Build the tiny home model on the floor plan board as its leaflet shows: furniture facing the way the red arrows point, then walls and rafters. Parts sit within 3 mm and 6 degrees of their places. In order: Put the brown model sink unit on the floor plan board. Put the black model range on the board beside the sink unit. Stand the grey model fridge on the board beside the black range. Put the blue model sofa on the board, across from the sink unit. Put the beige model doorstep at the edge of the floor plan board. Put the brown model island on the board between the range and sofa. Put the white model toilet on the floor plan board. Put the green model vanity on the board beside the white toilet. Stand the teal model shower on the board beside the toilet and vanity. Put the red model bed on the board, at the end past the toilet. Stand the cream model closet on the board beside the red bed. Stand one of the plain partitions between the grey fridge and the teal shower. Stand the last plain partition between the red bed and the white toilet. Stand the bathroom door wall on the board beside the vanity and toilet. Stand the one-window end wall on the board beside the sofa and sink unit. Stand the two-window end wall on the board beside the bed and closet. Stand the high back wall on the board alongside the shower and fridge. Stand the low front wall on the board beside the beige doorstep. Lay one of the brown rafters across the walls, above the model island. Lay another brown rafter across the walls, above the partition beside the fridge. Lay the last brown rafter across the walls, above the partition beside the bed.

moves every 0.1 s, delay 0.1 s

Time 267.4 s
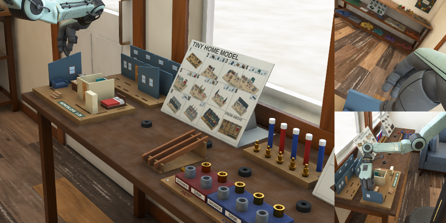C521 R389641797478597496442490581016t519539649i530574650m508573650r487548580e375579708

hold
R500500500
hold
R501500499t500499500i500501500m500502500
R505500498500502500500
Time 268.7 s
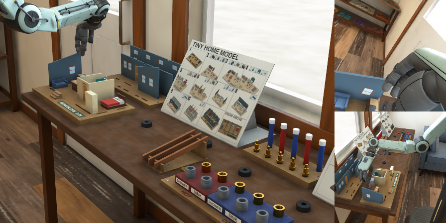C521 R408639792484599506470489595018t519538649i530574650m508575650r487548580e374588695

R534500489500518495500
R534499489500518495500
R534499489500518494500
R534499489500519494500
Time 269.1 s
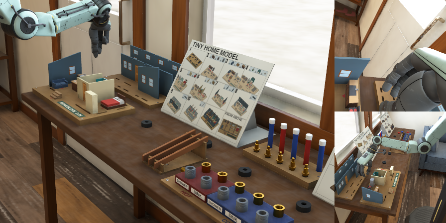C521 R423639787494599510497489599018t519538649i530574650m508575650r487548580e373591689

R533500489500519495500
R534500490499518494500
R534499490498518494500
R534499490498518495500
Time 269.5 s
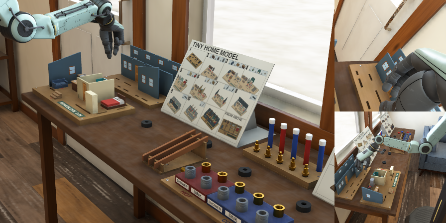C521 R441639781506599510527489596018t519538649i530574650m508575650r487548580e372592686

R535499490498518495500
R535499491498518494500
R534499491497519494500
R533499491497518495500
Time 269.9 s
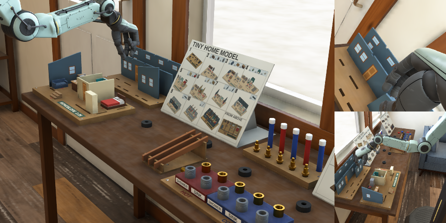C521 R457638776514599505552489585018t519538649i530574650m508575650r487548580e374591687

R533500492497517496500
R531502492497517496500
R527504493497515496500
R520506495497511497500
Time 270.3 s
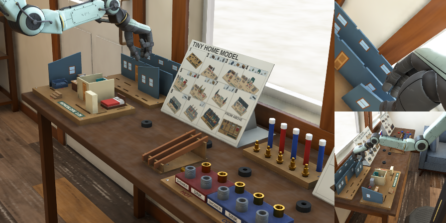C521 R472639772520598496572488568018t519538649i530574650m508575650r487548580e379587691

R512507497498507498500
R505505499
R501502500499501499500
R500500500
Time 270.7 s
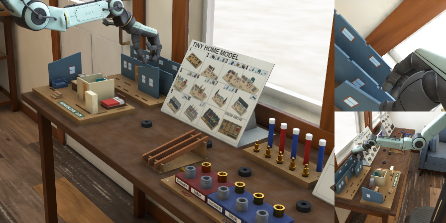C521 R478641770521597491580488559018t519538649i530574650m508575650r487548580e382584694

hold
hold
hold
R500506500
